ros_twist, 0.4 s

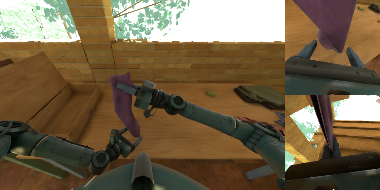R 410 80 393, 26 93 25, -96 27 -1, 4. L 380 52 89, 75 -52 -41, -57 -82 -1, 88. Base. Head 0 40. Camera 114 0 591, 77 0 -64, 0 -100 0

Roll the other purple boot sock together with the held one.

right_twist: {linear: {x: 0.000, y: 0.000, z: 0.000}, angular: {x: 0.00, y: 0.00, z: 0.00}}
right_gripper: {position: 0.000}
left_twist: {linear: {x: 0.076, y: -0.049, z: -0.011}, angular: {x: 0.00, y: -0.01, z: 0.00}}
left_gripper: {position: 0.085}
cmd_vel: {linear: {x: 0.000, y: 0.000}, angular: {z: 0.000}}
head: {pan: 0.00, tilt: 0.00}
